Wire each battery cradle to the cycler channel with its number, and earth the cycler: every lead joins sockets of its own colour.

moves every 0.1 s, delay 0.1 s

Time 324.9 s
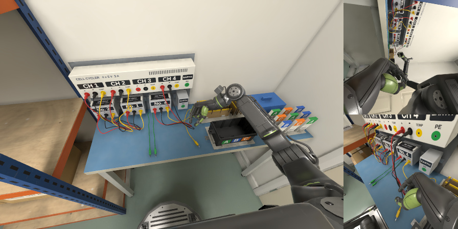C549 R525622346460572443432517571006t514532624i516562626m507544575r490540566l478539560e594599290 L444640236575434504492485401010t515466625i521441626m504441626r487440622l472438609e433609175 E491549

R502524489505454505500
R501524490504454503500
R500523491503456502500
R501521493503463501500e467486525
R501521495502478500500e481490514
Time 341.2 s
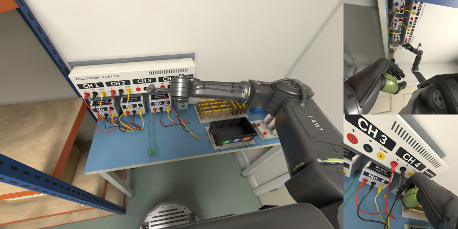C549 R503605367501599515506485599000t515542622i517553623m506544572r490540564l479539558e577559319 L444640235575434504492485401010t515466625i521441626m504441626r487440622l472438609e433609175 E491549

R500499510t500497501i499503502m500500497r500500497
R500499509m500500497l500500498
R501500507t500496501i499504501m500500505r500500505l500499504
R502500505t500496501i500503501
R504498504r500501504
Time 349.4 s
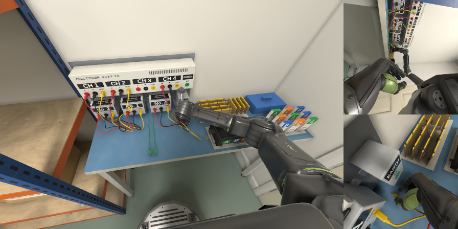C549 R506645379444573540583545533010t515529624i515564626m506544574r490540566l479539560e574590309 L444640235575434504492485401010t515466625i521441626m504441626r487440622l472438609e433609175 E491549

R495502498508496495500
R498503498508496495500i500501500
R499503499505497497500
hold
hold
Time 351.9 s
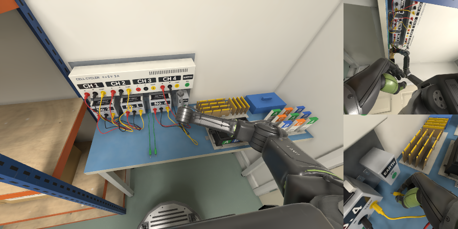C549 R508639374449572547585534541000t514536624i517557625m507544564r490541557l478541552e578592306 L444640235575434504492485401010t515466625i521441626m504441626r487440622l472438609e433609175 E491549

R511453487494508515500t502514495i501486495r499501499
R508456490491508524500t502516494i502485494r499502499
R505459493490508529500t503518493i503483493
R501462495491507531500t503520493i503481492r500501500e514506487
R499466497492506531500t503516495i502484494e510511486
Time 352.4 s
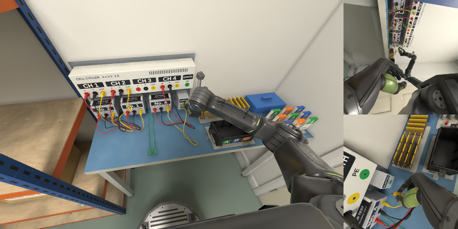C549 R513614367435559548574564522000t514537624i516557625m507545563r490543556l478542551e588590303 L444640235575434504492485401010t515466625i521441626m504441626r487440622l472438609e433609175 E491549

R497471500492506531500t503518494i503482493e508510487
R494474503493507531500t503512496i502487496e506509488
R492478506495507529500t503508498i502491497
R492485509497505521500t503510497i502489497
R492491513498502510500
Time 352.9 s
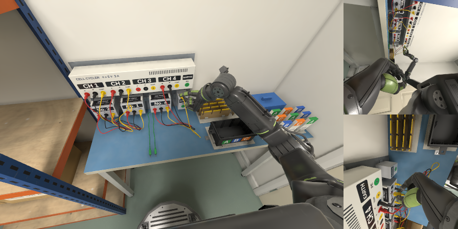C549 R511598368417523551529595505000t513537624i516558626m507545563r490543556l478542551e592595296 L444640235575434504492485401010t515466625i521441626m504441626r487440622l472438609e433609175 E491549

R493496512499500503500t502510497i501490497
hold
hold
R500499500
hold
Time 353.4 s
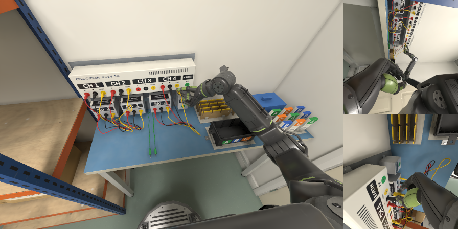C549 R508595372416516552520598503000t513537624i516558626m507545563r490543556l478542551e589596297 L444640235575434504492485401010t515466625i521441626m504441626r487440622l472438609e433609175 E491549

R500499500501501500500
R501500502502505500500e495507497
R502500503502508501500e490513495
R502499502501506501500
R501499501
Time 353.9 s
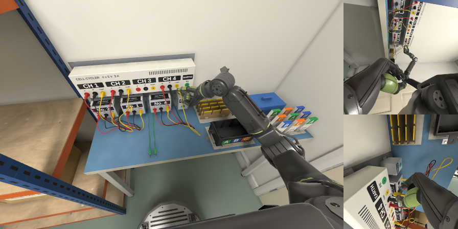C549 R509595373420514558520598503000t513537624i516558626m507545563r490543556l478542551e587599296 L444640235575434504492485401010t515466625i521441626m504441626r487440622l472438609e433609175 E491549

R501499501500501500500
R500500500
hold
hold
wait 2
R499500500
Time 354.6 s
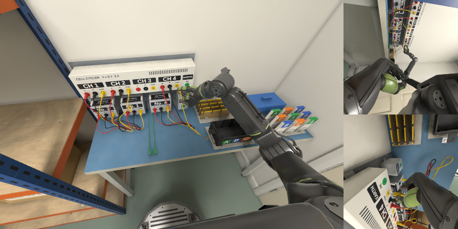C549 R509595373421514560520598503000t513537624i516558626m507545563r490543556l478542551e586600296 L444640235575434504492485401010t515466625i521441626m504441626r487440622l472438609e433609175 E491549

hold
R500500500
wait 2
R500499502e496503500
R500500505e492505501
R500500506e491505501
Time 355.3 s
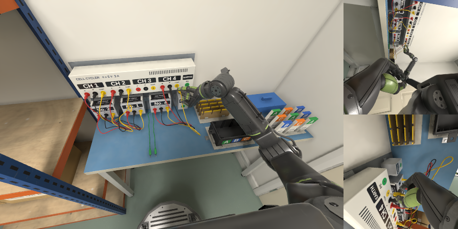C549 R509595374421514560520598503000t513537624i516558626m507545563r490543556l478542551e585600296 L444640235575434504492485401010t515466625i521441626m504441626r487440622l472438609e433609175 E491549

R500499505e491505501
R499499505e490504501
R499500505e490504502
R500499504
hold
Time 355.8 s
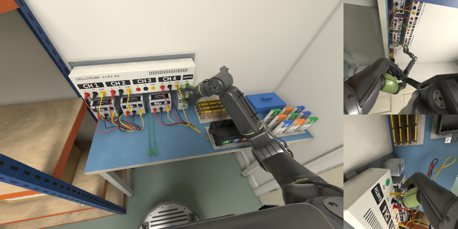C549 R509595376421514560520598503000t513537624i516558626m507545563r490543556l478542551e581603297 L444640235575434504492485401010t515466625i521441626m504441626r487440622l472438609e433609175 E491549

Rt503512496i502488495
Rt504514496i503485495
Rt503510497i502490496
R499499501t503511497i501489496
R497498502497501499500t504516495i502484494e490500504
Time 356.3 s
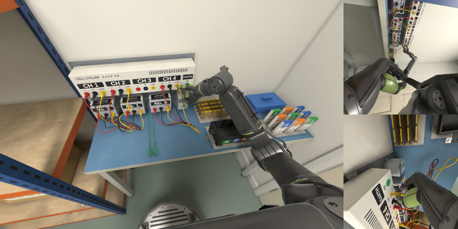C549 R509595377421514560520598503000t513537624i517558626m507545563r490543556l478542551e580603297 L444640235575434504492485401010t515466625i521441626m504441626r487440622l472438609e433609175 E491549

R495498503492502499500t504515495e479500509
R494497506490503499500t504518494i503482493e474499512
R495498508489503499500t505520492i504479491e473497513
R496497509488502500500t505523491i504476490e477493514
R496497510488502500500t506525489i505474488
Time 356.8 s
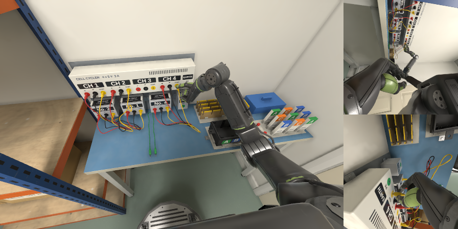C548 R507595378423523559521597490000t511538624i516558626m507545563r490543556l478542551e571603301 L444640236575434504492485401010t515466625i521441626m504441626r487440622l472438609e433609175 E491549

R496498511490503499500t507527488i505471486
R495498510492503499500
R496498509495502500500t509525489i505471486
R497498508498500500500
R499498508
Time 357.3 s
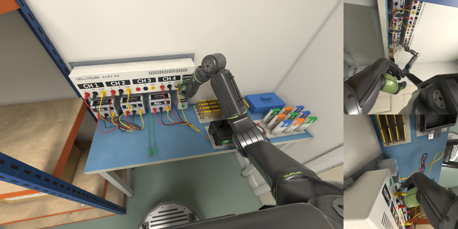C548 R506594381425534557521594472000t508541622i517559626m507545563r490543556l478542551e565597308 L444640236575434504492485401010t515466625i521441626m504441626r487440622l472438609e433609176 E491549

R499498508
hold
R497497508
R496497508t513523490
R495498507
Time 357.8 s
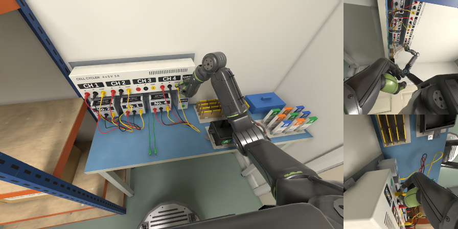C548 R507594381425535556522593471000t507542622i516559626m507545563r490543556l478542551e565597308 L444640236575434504492485401010t515466625i521441626m504441626r487440622l472438609e433609176 E491549

R495498507t511523490
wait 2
R497499503t507514495i503480493
R499499500t501502499i500496499
R499499499t500498500i500501500
Rt500496500i500503499
